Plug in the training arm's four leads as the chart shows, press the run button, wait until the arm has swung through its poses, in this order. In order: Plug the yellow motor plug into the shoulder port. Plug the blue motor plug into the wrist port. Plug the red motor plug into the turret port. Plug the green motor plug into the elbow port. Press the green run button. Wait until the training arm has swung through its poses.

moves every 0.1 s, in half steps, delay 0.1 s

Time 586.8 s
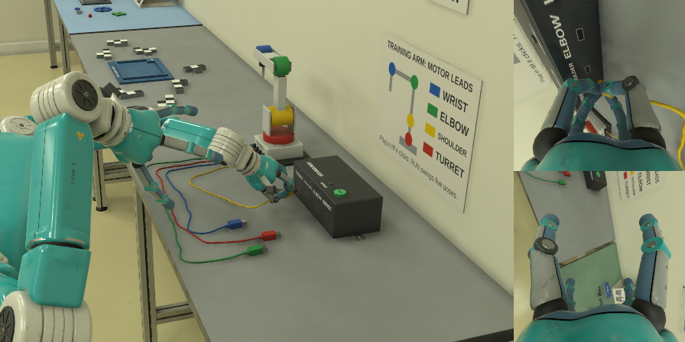C525 R471615506561557555577475441126t500427623i572500623m500572623r428500623e438638429 L519700651567566534478562424000t500508617i504500615m500494616r478500623e427671678

L489528496r544500462
L492522496t500491494i486500489m500516488r536500475
L497512500t500507503i507500503m500495502r514500493
L500504500t500520506i524500507m500478507r495500499
L499500498t500522506i525500508m500477507r493500500
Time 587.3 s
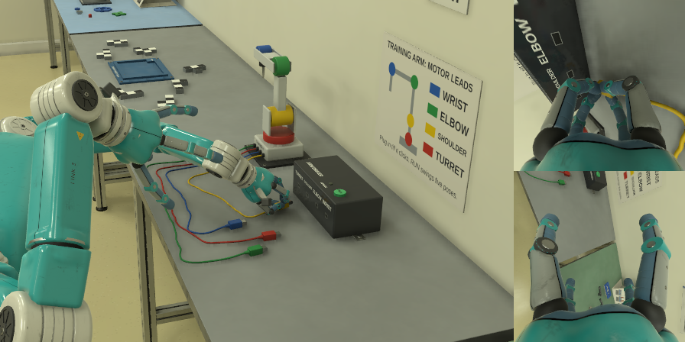C525 R471615506561557555577475441126t500427623i572500623m500572623r428500623e438638429 L517707650567566534478562424003t500510617i505500616m500493616r477500623e426675679

Lt500518504i519500505r491500500
Lt500507501r494500501
Lt500505501r498500500
L499498498t500505501i501500500
L497496500
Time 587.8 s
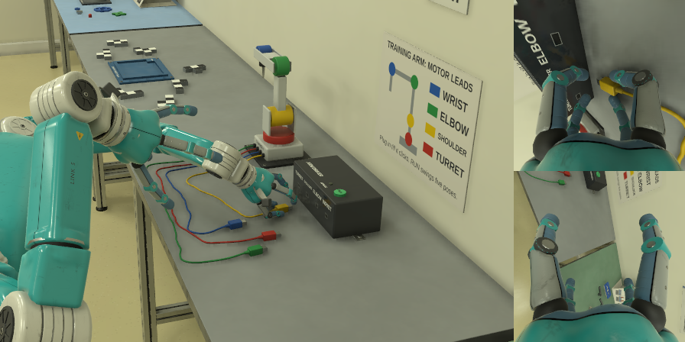C525 R471615506561557555577475441126t500427623i572500623m500572623r428500623e438638429 L517707650567566534478562424043t500528622i529500623m500471623r470500623e426675679

L497494500
L496488498498498501500
L493480498495494504500t500504501
L487466492489490506500t500501500
L480454490486486508500t500498500
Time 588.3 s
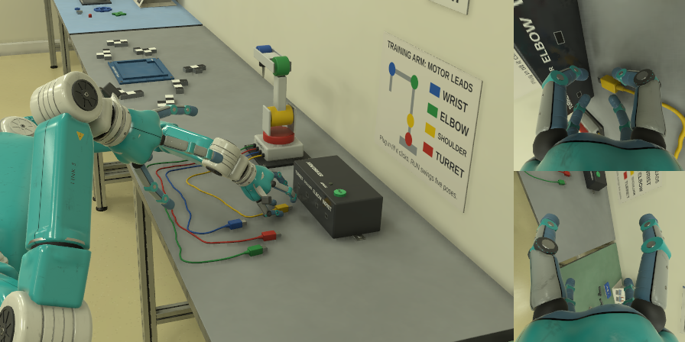C525 R471615506561557555577475441126t500427623i572500623m500572623r428500623e438638429 L516705650565567534479560423049t500533623i530500623m500471623r470500623e426673679

L472446486483484510500t500497500
L468442484481482512500e510482493
L470454487484484509500
L479466488489488506500
L488478494494492505500
